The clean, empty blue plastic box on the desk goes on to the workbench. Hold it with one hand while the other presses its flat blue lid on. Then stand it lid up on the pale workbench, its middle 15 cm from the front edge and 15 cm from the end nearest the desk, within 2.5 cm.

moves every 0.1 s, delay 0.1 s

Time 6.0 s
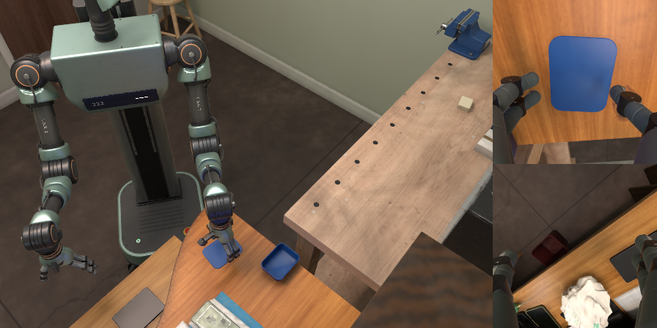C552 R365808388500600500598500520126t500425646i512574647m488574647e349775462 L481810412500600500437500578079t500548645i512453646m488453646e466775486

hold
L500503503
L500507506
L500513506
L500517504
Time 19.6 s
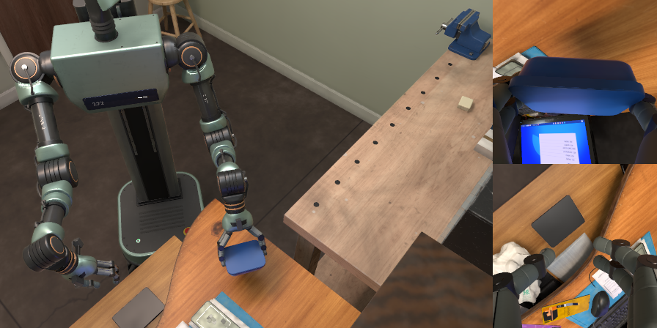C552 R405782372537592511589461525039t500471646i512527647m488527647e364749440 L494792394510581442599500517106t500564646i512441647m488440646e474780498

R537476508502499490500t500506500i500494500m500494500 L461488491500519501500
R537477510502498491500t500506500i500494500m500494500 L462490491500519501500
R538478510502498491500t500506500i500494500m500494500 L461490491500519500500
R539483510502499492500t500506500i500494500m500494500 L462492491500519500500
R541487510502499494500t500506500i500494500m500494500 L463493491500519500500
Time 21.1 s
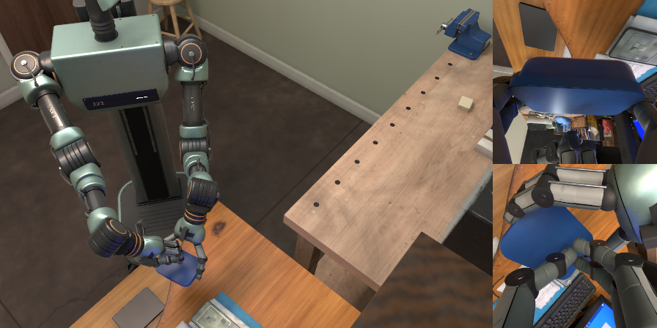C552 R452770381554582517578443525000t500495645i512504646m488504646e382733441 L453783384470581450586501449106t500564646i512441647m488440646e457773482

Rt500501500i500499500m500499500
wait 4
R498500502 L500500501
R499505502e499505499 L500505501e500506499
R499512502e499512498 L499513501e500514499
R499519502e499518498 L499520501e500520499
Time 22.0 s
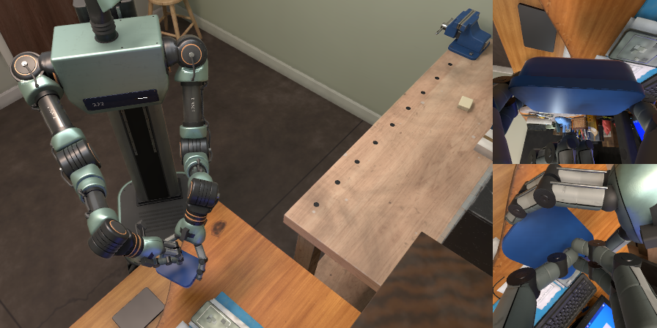C552 R452773382554582517578443525000t500495645i512504646m488504646e382737441 L453787384470581449586501450106t500564646i512441647m488440646e457776483

R499524501e499520499 L499524501e500522500
R499526501e499521499 L500525501e500523501
R499522502e499520499 L500522501e500521500
R499519502e499518499 L499518501e500520499
R499519502e499518498 L499518501e500520499
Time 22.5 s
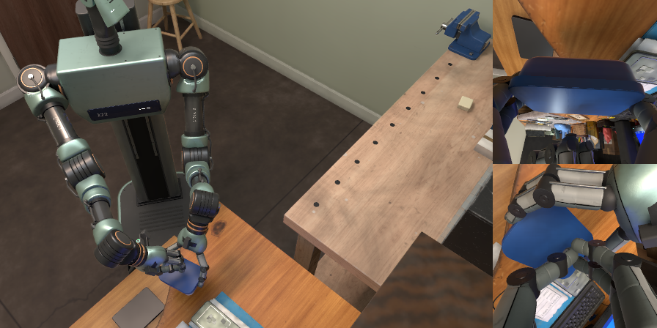C552 R452786382554582517578443525000t500495645i512504646m488504646e382748441 L453800384470581449586501449106t500564646i512441647m488440646e457788483

R499521501e499519498 L499520501e500521499
R499519501e499518498 L500519501e500520499
R499520502e499519499 L500520501e500520499
R499518502e499518499 L500518501e500520499
R499519502e499518498 L499519501e500520499
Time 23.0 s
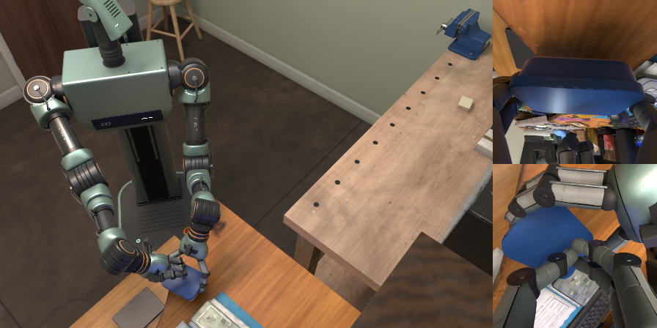C552 R452798382554582517578443525000t500495645i512504646m488504646e382760441 L453812384470581450586501450106t500564646i512441647m488440646e457799483

R499517501e499517498 L499517501e500519498
R499514501e500517498 L499513501e500518496
R499506501e500509498 L500506500e501511497
hold
L500501501
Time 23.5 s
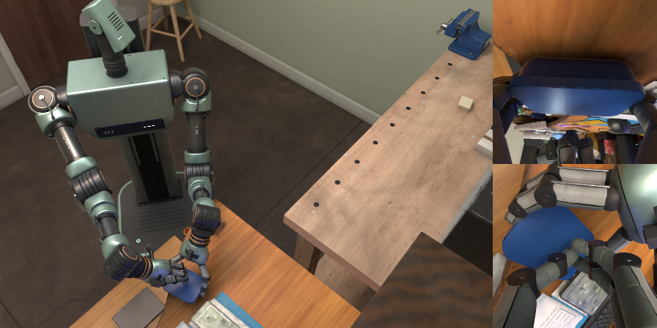C552 R452802381554582517578443525000t500495645i512504646m488504646e382767441 L453816384469581449586501449106t500564646i512441647m488440646e457806482

R499500502
hold
hold
R500505502
R501513502500499499500
R500517502
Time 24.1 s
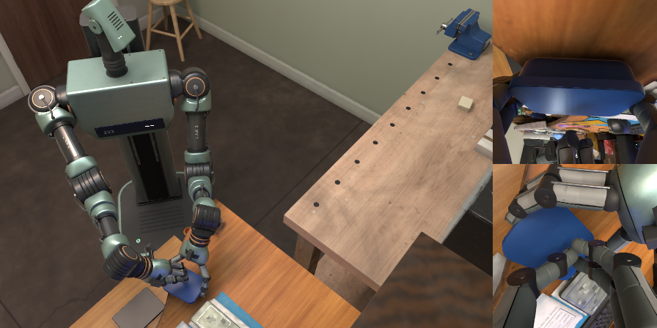C552 R452805382555582518578443525000t500495645i512504646m488504646e382767441 L453816384469581449586501450106t500564646i512441647m488440646e457806482

R499516501
R499516501
R499514501
R500518502t500502499i500495498m500495498 L500501500
R501521502t500501500 L500501499i500505500
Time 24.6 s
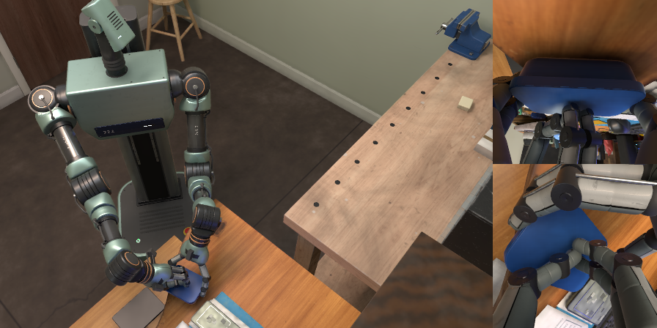C552 R451810381555581517577442526000t500500642i512506646m488506647e381768441 L453816384470581449586501450106t500565645i512442647m488441647e457806482

R501526502t500498501i500495498m500495498 L500502498
R501530502501501502500t500498502 L501502497
R501531503t500497502i500494499 L501502497
hold
hold
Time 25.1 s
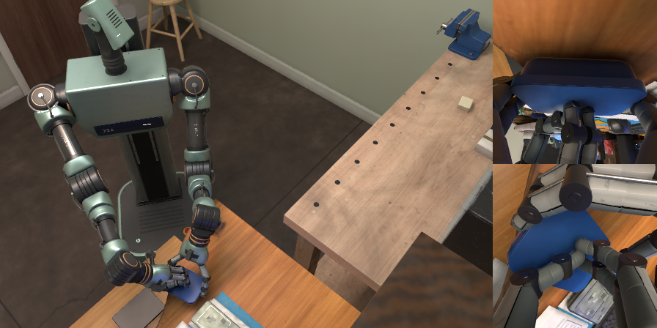C552 R451811381557580516576440526000t500502641i512509646m488508646e381768440 L453816384470581449586501450107t500565645i512442646m488441647e458806482

R502525503
R502519503 L500501498
R502506503 L500501500
R501491502 L500500501
R494474499 L500495501
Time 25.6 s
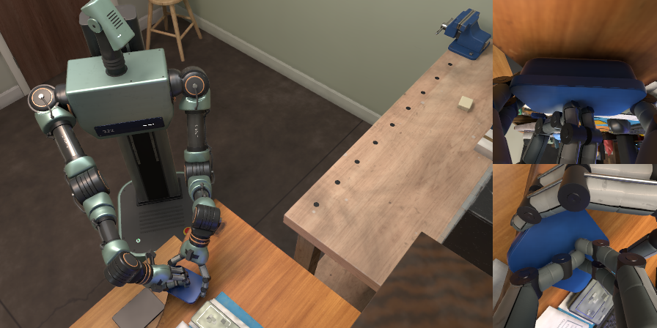C552 R451811381556581518577441525000t500501642i512507646m488507646e381768441 L453816384469581449586501450106t500564645i512441646m488441646e457806482

R484459494i500495498 L501489503
R469463487t500502499i500495498m500495498 L506479505499500499500
R457473480t500503499i500495498m500495498 L515473508
R453483477 L528471511500499500500
R454485477t500502500i500496499m500496499 L538471515500498500500
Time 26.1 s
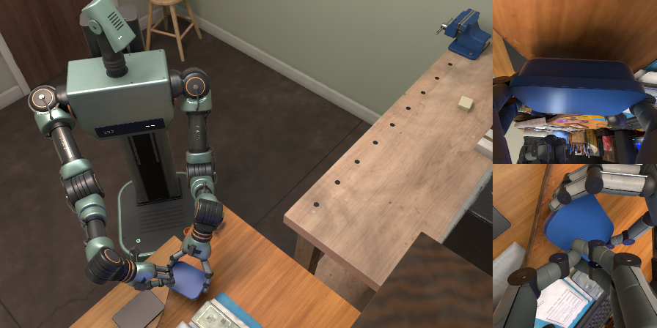C552 R435795373555582517578442525000t500498643i512504646m488504646e373764435 L460806387470581449587501450106t500564646i512441646m488440646e464805480

R461487481t500485506i500512504m500513504 L543470517500498500500
R468489485t500455509i500540507m500537507 L544469518500498500500
R477493491t500437504i500559502m500562502 L544469518500497500500
R485495495t500444498i500553499m500551500 L544469518500497500500
R494497499t500465494i500539493m500540493 L544471518500497500500
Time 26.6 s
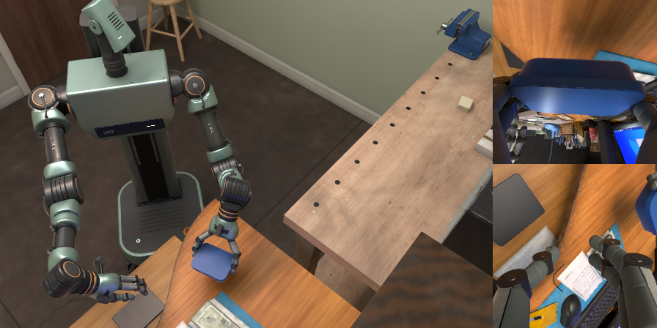C552 R420790365555582517578442525094t500443651i512553652m488554652e365758430 L484791395473581448589500454106t500564646i512441646m488440646e491798483

Rt500480494 L545472518500497500500
L546474519500497500500
Rt500495498 L547477520500497500500
Rt500499500 L549482521500497500500
Rt500501500m500501500 L549487520499497500500
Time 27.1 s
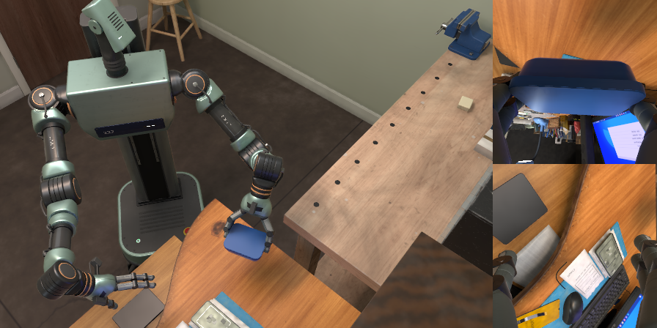C552 R420790365555582517578442525126t500424645i512573647m488573646e365758430 L509778405475581447591501459106t500564646i512441646m488440646e515784494

L550491521500497499500
L550495522500497499500
R498500501 L550499522500497500500
L550500522500497500500
L551501522500497500500
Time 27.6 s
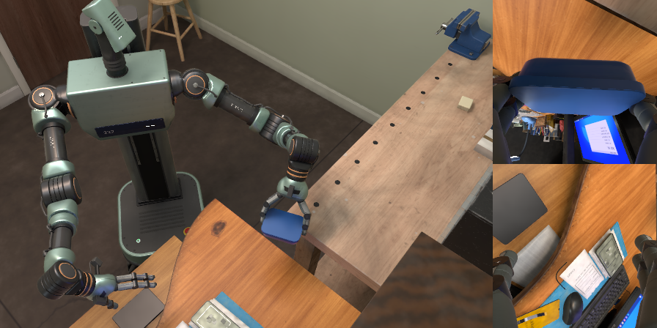C552 R420790365555582517578442525126t500425645i512573647m488574646e365758430 L534776414478581445593501464106t500564646i512441646m488440646e530771512

L550501522500497499500
L549501522500497499500
L549500522
L551500522500498500500
L550500521
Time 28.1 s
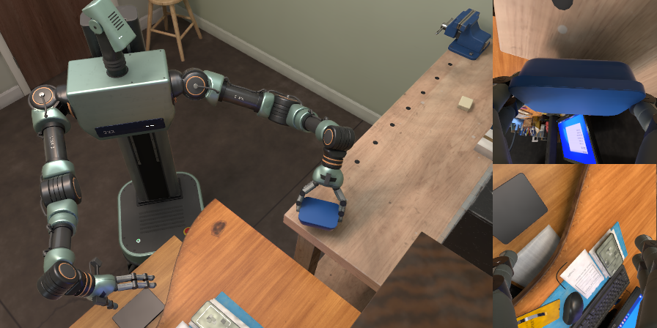C552 R420790365555582517578442525126t500425645i512573647m488574646e365758430 L564777427481581444595501468106t500564646i512441646m488440646e534762519

L547503520500499499500
L543507519
L528514514
L515519508
L505517503
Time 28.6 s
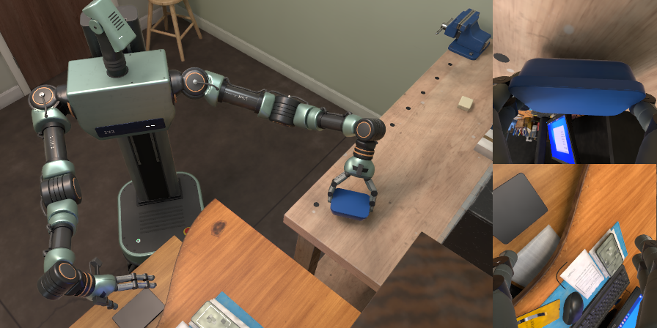C552 R420790365555582517578443525126t500425645i512573647m488574646e365758430 L583782434481581444595501469106t500564646i512441646m488440646e534759513

L500511501
L498505501
hold
L498501501500500500500
Li500507501
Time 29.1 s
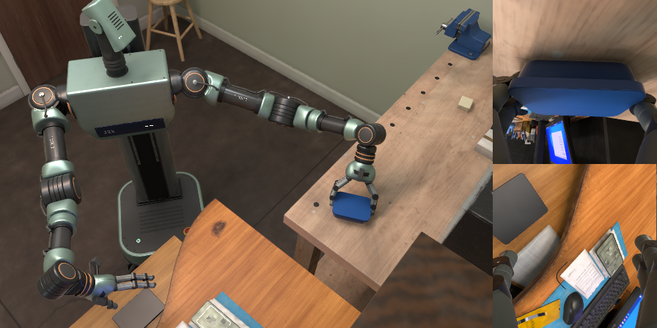C552 R420790365555582517578442525126t500425645i512573647m488574646e365758430 L584786435481581444595500469106t500564646i512441646m488441646e534760514

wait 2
L499500501t500497501i500503501m500504501
Lt500499500i500500501m500500501
L498499500t500502500i500499500m500498500
L498498500t500503500i500498500m500498500
L498494501t500504500i500496500m500497500
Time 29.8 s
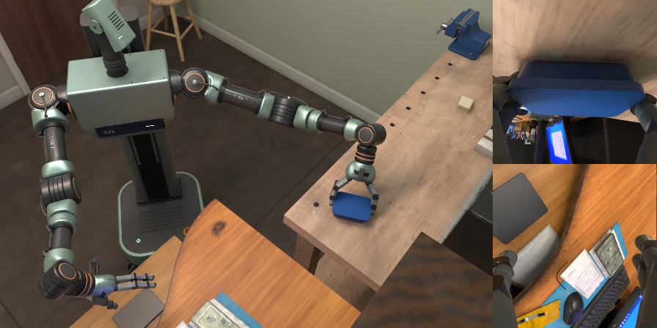C552 R420790365555582517578443525126t500425645i512573647m488574646e365757430 L584786434481581444595500469110t500566645i512439646m488438647e534760513

L498488501t500507500i500490500m500492500
L498478502t500509500i500490500m500490500
L499470504t500506500i500490500m500490500
L501461510i500495500
L503458515m500498500
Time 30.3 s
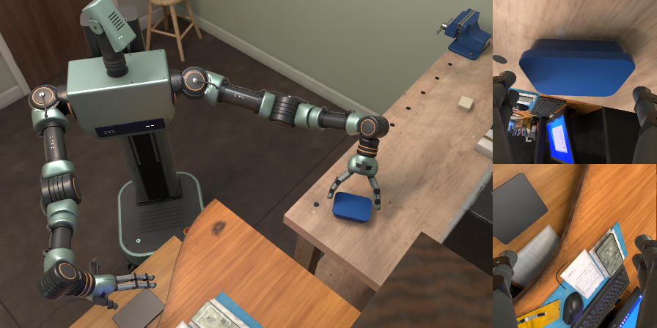C552 R420790365555582517578443525126t500425645i512573647m488574646e365758430 L585774436481581444595500469126t500575645i512426646m488426646e534756511

L504461517
L503469516
L502478512
L501487507
L499493504
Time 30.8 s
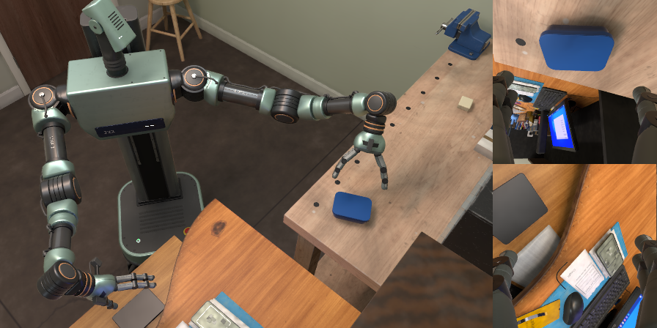C552 R420790365555582517578443525126t500425645i512573647m488574646e365758430 L587760443481581444595500469126t500575645i512426646m488426647e535748509

hold
hold
hold
hold
hold
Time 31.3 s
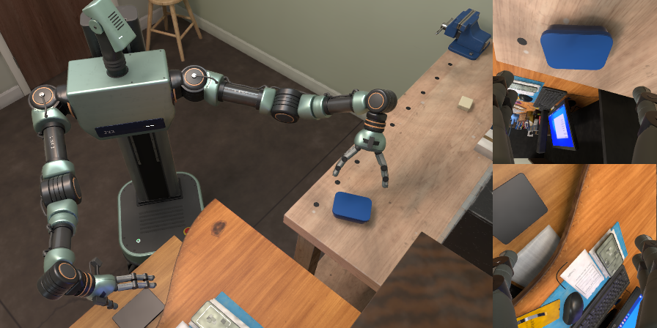C552 R420790365555582517578443525126t500425645i512573647m488574646e365758430 L587760443481581444595500469126t500575645i512426646m488426647e535748509

L498498501
hold
hold
hold
hold
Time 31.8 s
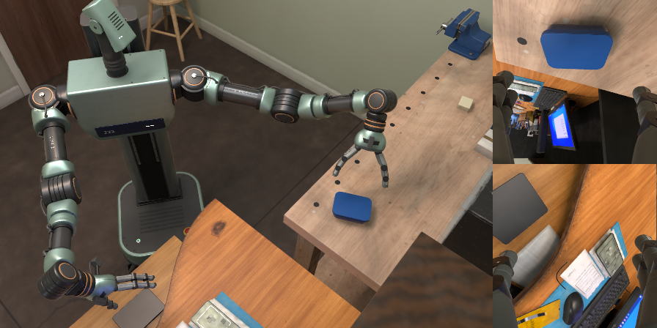C552 R420790365555582517578443525126t500425645i512573647m488574646e365758430 L587760443481581444595500469126t500575645i512426646m488426647e535748509

done
